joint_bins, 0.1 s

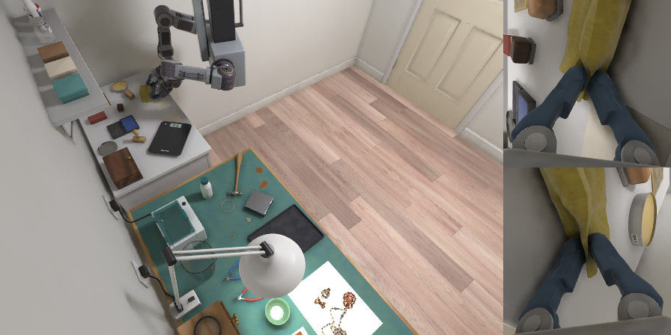R joints 125 -8 -5 124 -24 55 -105, 445 -163 78, 82 21 -54, 54 7 84, 2. L joints 102 -14 59 97 69 50 -64, 430 -47 80, 84 -14 -52, -54 -7 -84, 1. Torso joints 485. Base. Camera 214 1382 1182, -15 -57 -81, -97 26 -1

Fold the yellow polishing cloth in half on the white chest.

130 128 128 130 128 128 128 57 129 128 129 129 130 128 130 58 128 128 128 128
